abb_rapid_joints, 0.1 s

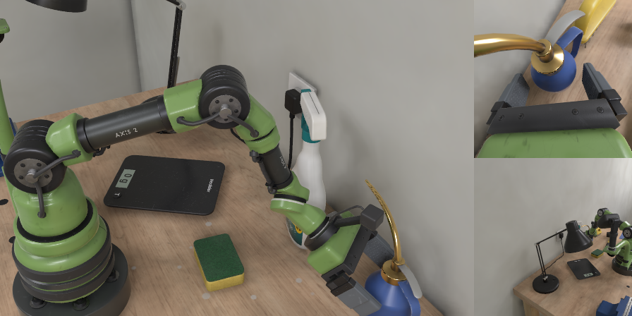R joints 23 67 91 -146 44 -30, 398 -256 73, 46 -68 -57, -83 -56 0, 94. Camera -44 -638 692, 38 72 -58, 88 -47 0
MoveAbsJ [23.3,67.2,91.5,-146.4,44.3,-29.8], vmax, fine, tool0;
g_MoveTo 94.0;

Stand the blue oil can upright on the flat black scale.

MoveAbsJ [24.5,70.7,85.7,-145.4,42.1,-31.2], vmax, fine, tool0;
